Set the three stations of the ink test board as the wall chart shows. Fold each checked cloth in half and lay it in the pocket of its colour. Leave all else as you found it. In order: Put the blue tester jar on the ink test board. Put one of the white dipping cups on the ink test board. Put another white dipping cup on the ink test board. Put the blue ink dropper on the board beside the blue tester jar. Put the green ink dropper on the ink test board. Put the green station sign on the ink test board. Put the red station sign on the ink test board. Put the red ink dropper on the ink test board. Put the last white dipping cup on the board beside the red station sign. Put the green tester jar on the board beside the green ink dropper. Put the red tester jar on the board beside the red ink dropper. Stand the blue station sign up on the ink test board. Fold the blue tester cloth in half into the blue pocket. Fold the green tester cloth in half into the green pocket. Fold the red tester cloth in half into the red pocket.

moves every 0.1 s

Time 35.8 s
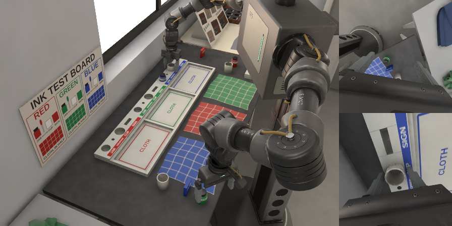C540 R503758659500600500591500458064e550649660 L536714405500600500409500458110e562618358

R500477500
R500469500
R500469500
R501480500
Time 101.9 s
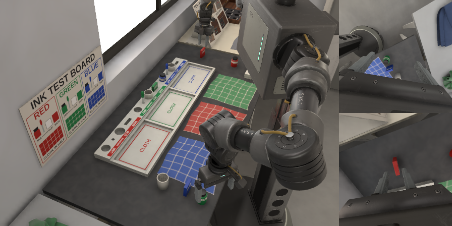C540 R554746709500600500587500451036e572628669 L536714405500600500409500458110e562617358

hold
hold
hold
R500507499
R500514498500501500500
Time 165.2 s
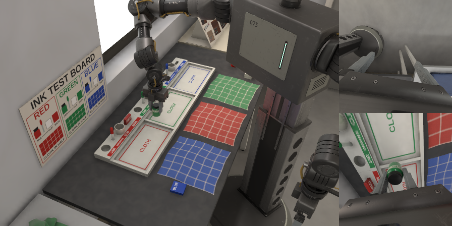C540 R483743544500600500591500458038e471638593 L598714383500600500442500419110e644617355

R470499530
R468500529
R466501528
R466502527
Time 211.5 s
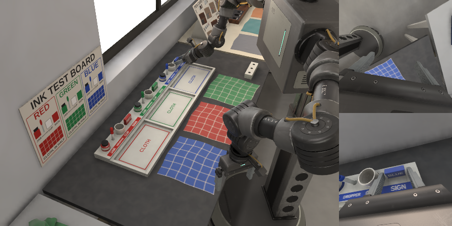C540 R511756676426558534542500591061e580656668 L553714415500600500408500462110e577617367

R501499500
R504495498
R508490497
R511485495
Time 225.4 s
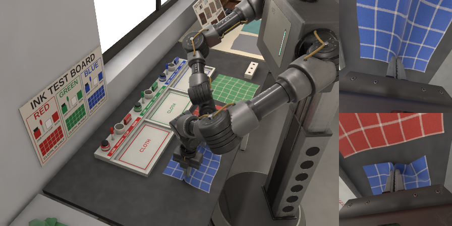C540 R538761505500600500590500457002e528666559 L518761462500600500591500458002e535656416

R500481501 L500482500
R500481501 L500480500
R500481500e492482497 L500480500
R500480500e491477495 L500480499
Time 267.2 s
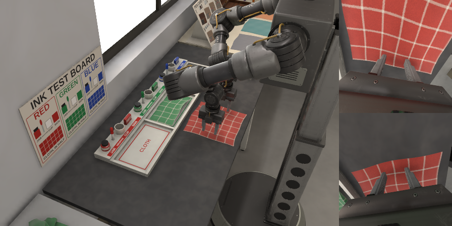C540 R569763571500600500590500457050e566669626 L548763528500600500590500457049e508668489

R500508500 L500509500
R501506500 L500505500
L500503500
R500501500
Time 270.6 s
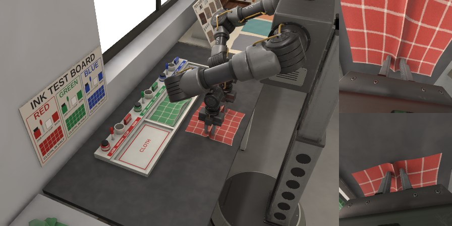C540 R569766571500600500590500457025e567670627 L548766528500600500590500457024e509670489

L500502500
hold
R500502500500500500494 L500502500500500500495
hold
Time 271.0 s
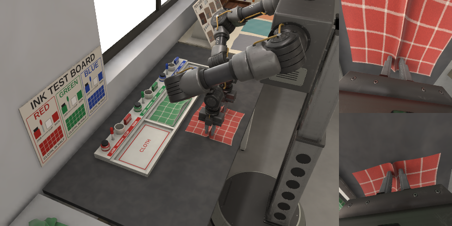C540 R569766571500600500590500457019e567670627 L548766528500600500590500457019e509670488

hold
hold
R500503501500500500495 L499503500500500500494
hold
R500502501 L499502500
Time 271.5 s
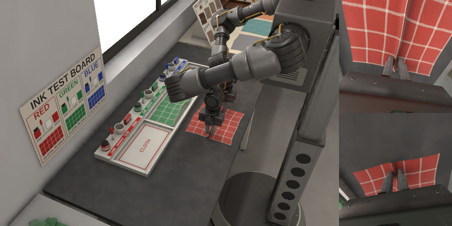C540 R569766571500600500590500457015e567670627 L548766528500600500590500457014e509670488

hold
R500502501500500500493 L499502500500500500493
R500502501500500500493 L499503500500500500493
R500503500500500500495 L500502500500500500495
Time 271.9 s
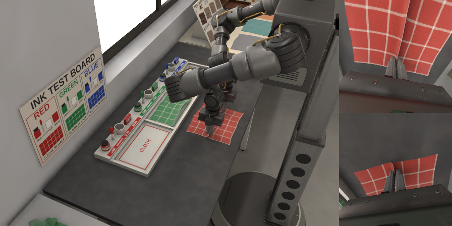C540 R569766571500600500590500457006e567670627 L548766528500600500590500457002e509670488

hold
R500502500
L500503500
hold
hold
L500502500
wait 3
R500500500 L500500500500501500500
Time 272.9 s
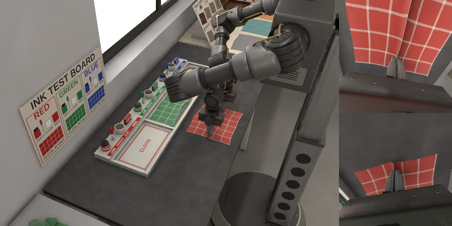C540 R569766571500600500590500457002e567670627 L548766528500600500590500457002e509670489

R500498500 L500498500
R500494501 L500494500500501499500
R500490501 L500490500
R500486500 L500486500
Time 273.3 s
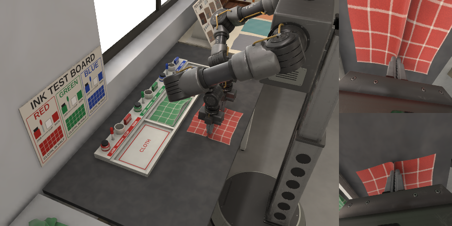C540 R569764571500600500590500457002e567669627 L548764528501600500590499456002e508668488

R500485500 L500484499
R500483500 L500482500
R500481500 L500481500
R500480500 L500481500
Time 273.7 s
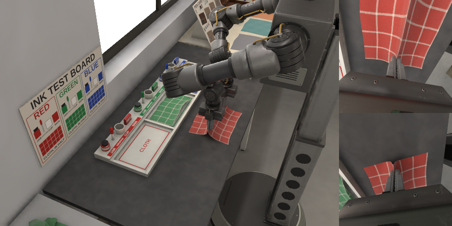C540 R569757571500600500590500457002e564666628 L548757528501600500590499456002e506665489

R500480500e487479497 L500481500
R500481500e484474495 L501481500e494480510
R500481500e486476495 L500480500e492474514
R500481500 L500481499e493475512
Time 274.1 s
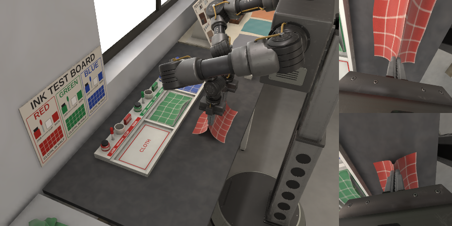C540 R569750571500600500590500457002e559657626 L548749528500600500590500456002e504657493

R500480500 L500480500
R500480500e490479496 L500480500
R500480500e487473494 L500480500e496479509
R500481500e489474495 L500481499e496474512
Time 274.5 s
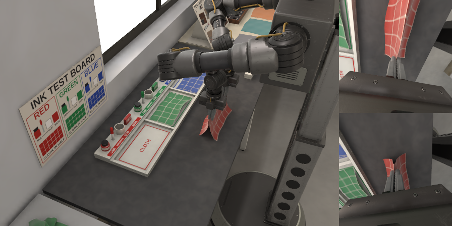C540 R569742571500600500590500457002e555649625 L548742528501600500590500456002e502649495

R500480500 L500481500e496473511
R501480500 L500480500e498479507
R501481500 L500481500
R500482500 L500482500
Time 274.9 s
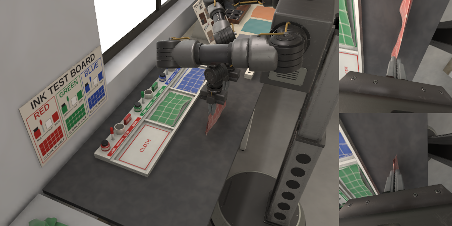C540 R569734571500600500590500456002e553641624 L548734528501600500590499456002e500640498

R500484500e494479496 L500484500
R500487500e494478494 L500487500e499485505
R500491500e495481494 L500491500e500486506
R500495500 L500495500e500490504
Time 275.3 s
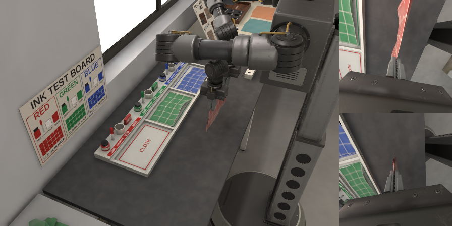C540 R569729571500600500590500457002e551633623 L548729528501600500590500456002e500635500

hold
hold
hold
hold
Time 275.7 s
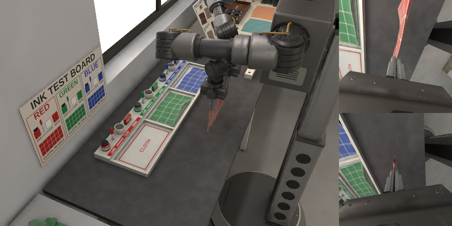C540 R569728571500600500590500457002e550633622 L548728528501600500590499456002e500634500

hold
hold
hold
hold
hold
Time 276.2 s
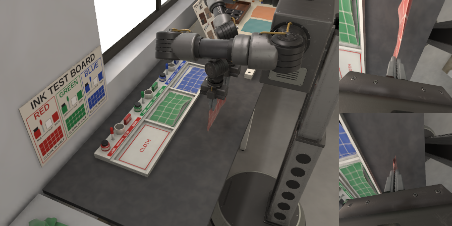C540 R569728571500600500590500457002e550633622 L548728528501600500590499456002e500634500

B500500508
B500500523
R500500499 L500500499 B500500541
B500500554
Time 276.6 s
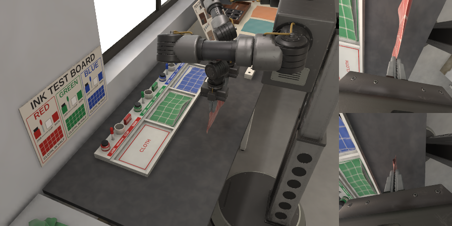C540 R567728569500600500592500461002e544633617 L548728525501600500592499460002e501634493

L499500497 B500500563
B500500565
B500500561
B500500552
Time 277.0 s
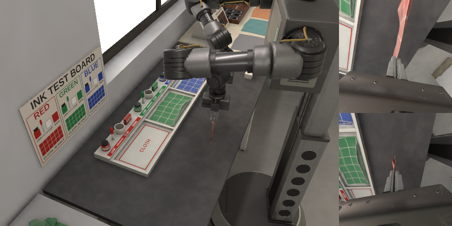C540 R558728554500600500598500480002e528633600 L548728507501600500598499479002e509634469

B500500537
B500500519
hold
L500500502
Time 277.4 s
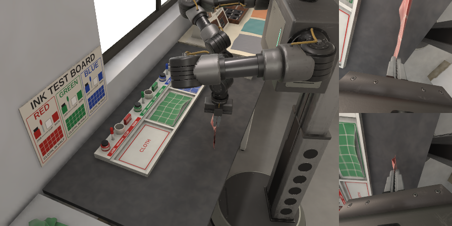C540 R556728549500600500599500487002e522633592 L549728502501600500599499486002e513634460

hold
hold
hold
hold
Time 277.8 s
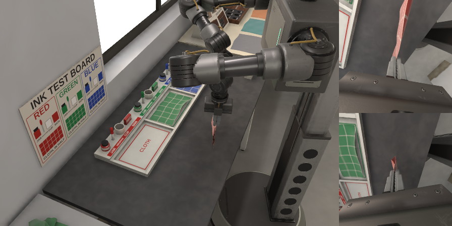C540 R556728549500600500599500487002e522633593 L549728502501600500599499486002e512634461

hold
R496500500500500501500 L496500500500500501500
R492500498500501502500 L490500498500500502500
R486500496501502502500 L483500496500501503500
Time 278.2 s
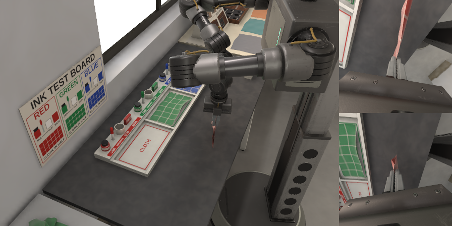C540 R554728549499600500599501486002e522632593 L548728502500600500599501486002e512633460

R481500494501502503500 L478500495500501504500
R475500494501502504500 L472500494501502505500
R472500493501502506500 L468500494501503505500
R468500493501503506500 L463500493501503506500
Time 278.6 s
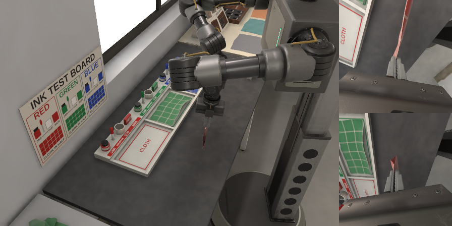C540 R545728547494600502598506484002e522631592 L538728500494600501598506483002e512632454

R466500492501503507500 L460500493501503507500
R465500492501504507500 L459500493502503507500e502493481
R465500492501504507500 L459500493502503507500
R465500493501503507500 L459500493502504507500
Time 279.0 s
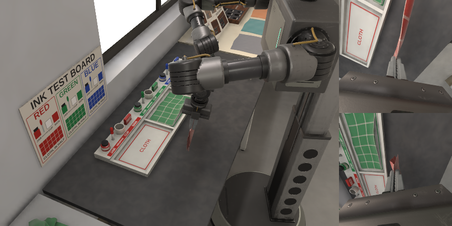C540 R534728544486599503597514479002e522629589 L524728498486599503597514480002e512629446

R465500493501503507500e499495492 L460500494501504507500
R466499493501503507500e500494488 L460500494501503507500
R465499493502504507500 L460499495502503507500
R466500493502504506500 L460499495502503507500
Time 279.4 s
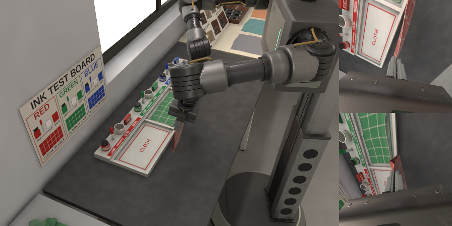C540 R518728541477597506594524475002e522628586 L506729495477597506594524475002e513629439

R466500493502503506500 L461500495502504507500
R466500494501503507500 L460500496502504507500
R466500495501503507500 L461500497502503506500e502500492
R467500496502504507500 L461500497502503506500e501498493
